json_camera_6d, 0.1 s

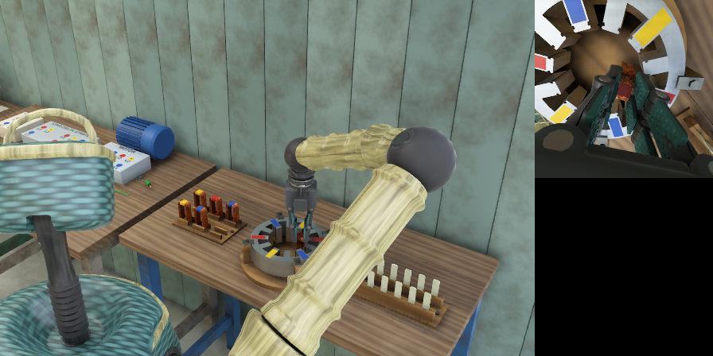R 87 143 1576, 1 87 49, 100 3 -7, 18. Camera 1007, -1 -87 -50
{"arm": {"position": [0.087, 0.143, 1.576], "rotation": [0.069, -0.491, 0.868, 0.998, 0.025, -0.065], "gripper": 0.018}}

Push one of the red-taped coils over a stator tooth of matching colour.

{"arm": {"position": [0.093, 0.143, 1.576], "rotation": [0.069, -0.491, 0.868, 0.998, 0.025, -0.065], "gripper": 0.000}}
